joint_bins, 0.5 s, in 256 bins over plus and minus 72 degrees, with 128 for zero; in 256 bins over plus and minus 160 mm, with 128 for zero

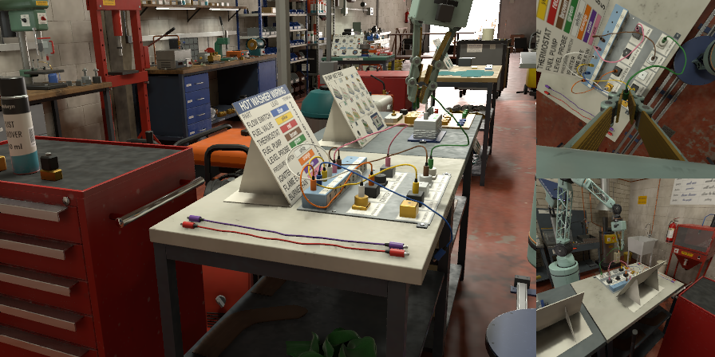R joints 28 9 117 -10 46 123, 547 -320 1141, 8 -18 -98, -57 80 -19, 14. Torso joints 46. Base. Camera 1791 189 1315, -75 -59 -28, -61 79 -3

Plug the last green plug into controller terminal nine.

134 133 129 93 135 127 0 128 128 128 128
